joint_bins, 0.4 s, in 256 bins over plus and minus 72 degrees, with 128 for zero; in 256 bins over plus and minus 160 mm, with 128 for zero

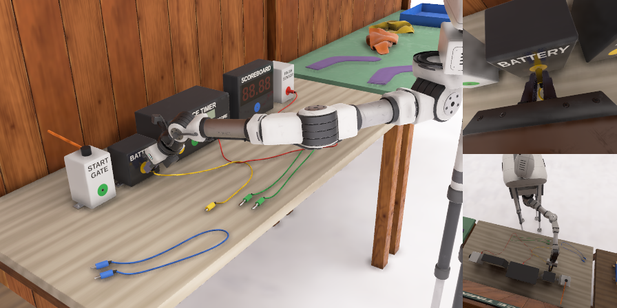R joints -45 91 101 60 73 40 16, 1008 118 51, 61 -28 -74, -41 -91 0, 12. Torso joints 587. Base. Camera 401 1400 781, 24 -86 -45, -97 -25 -4

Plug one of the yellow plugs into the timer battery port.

130 127 127 124 127 129 130 0 128 128 128 128
